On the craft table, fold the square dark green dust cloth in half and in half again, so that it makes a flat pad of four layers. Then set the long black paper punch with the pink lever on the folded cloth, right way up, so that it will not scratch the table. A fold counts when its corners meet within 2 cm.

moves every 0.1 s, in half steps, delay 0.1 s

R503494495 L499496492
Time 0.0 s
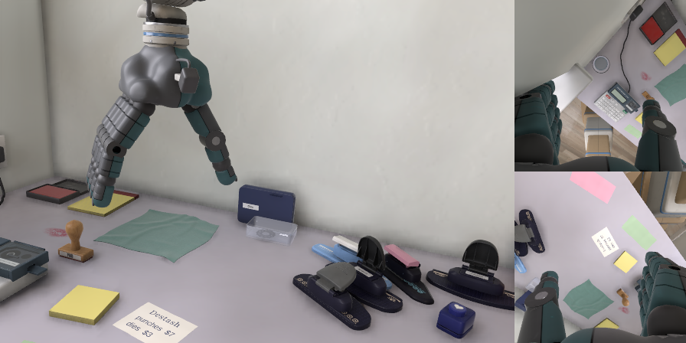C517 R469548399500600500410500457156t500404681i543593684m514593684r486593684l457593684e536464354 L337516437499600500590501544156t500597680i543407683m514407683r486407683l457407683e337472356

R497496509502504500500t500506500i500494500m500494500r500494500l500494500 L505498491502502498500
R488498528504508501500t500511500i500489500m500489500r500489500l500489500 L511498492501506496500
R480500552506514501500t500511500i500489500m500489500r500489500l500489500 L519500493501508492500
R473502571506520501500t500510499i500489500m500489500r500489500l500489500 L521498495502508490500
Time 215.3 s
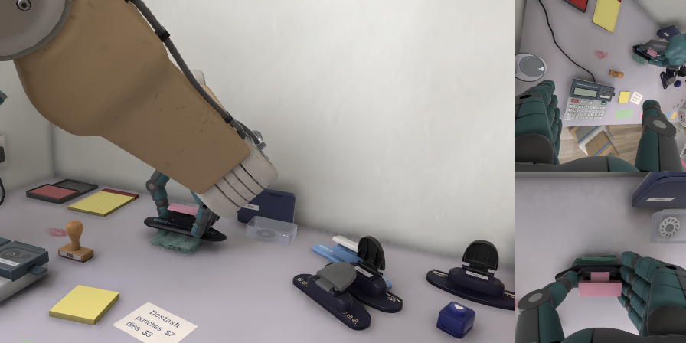C517 R467591463504600506594498465077t500445680i543548684m514548684r486548684l457548684e492540382 L365539432542591504591458499156t500597680i543407683m514407683r486407683l457407683e336514354

R499502496
R499504496
R499504496
R499506496
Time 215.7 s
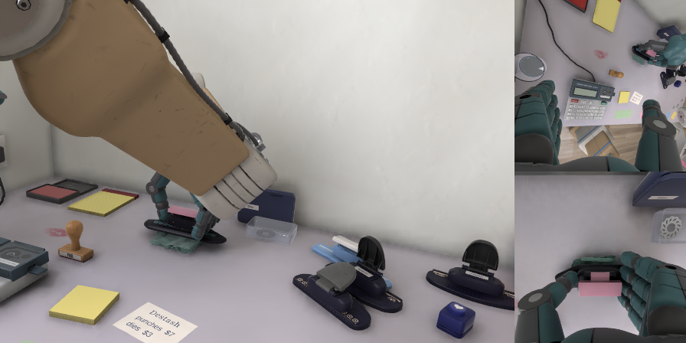C517 R467593463504600506594498465077t500445680i543548684m514548684r486548684l457548684e492541381 L365539432542591504591458499156t500597680i543407683m514407683r486407683l457407683e336514354

R499506496
R500504498
R500504498
R500504498
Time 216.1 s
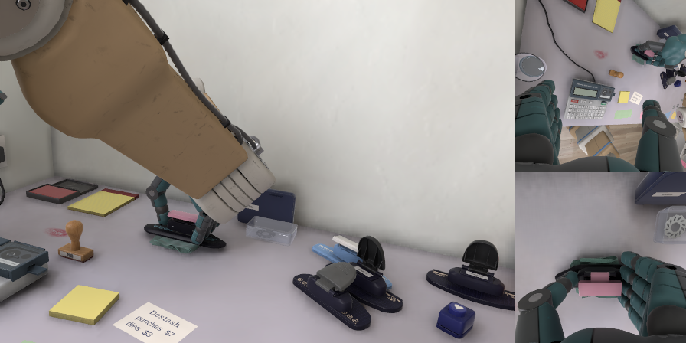C517 R467595463504600506594498465077t500445680i543548684m514548684r486548684l457548684e491542381 L365539432542591504591458499156t500597680i543407683m514407683r486407683l457407683e336514354

R499504496
R499506496
R499494496
hold
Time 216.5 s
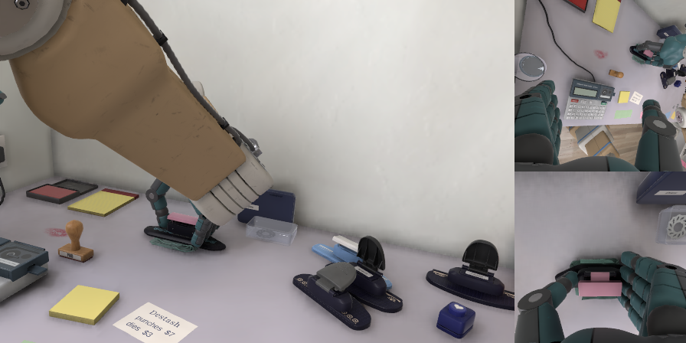C517 R467596463504600506594499465077t500445680i543548684m514548684r486548684l457548684e491542381 L365539432542591504591458499156t500597680i543407683m514407683r486407683l457407683e336514354

R500494498
L499496494
hold
hold
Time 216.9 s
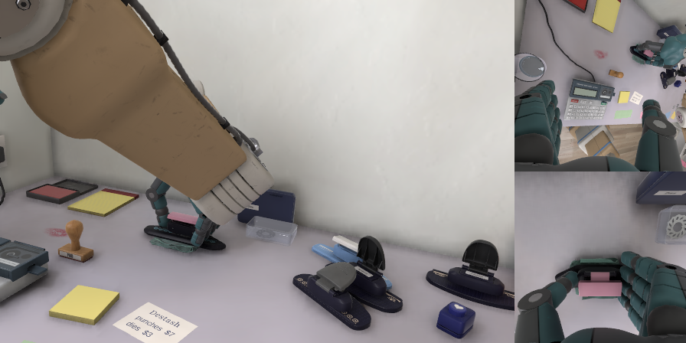C517 R467596463504600506594498465077t500445680i543548684m514548684r486548684l457548684e491542381 L365539432542591504591458499156t500597680i543407683m514407683r486407683l457407683e336514354

R499476496
R499460496500498500500
R497460496500488500500
R495474495500474500500
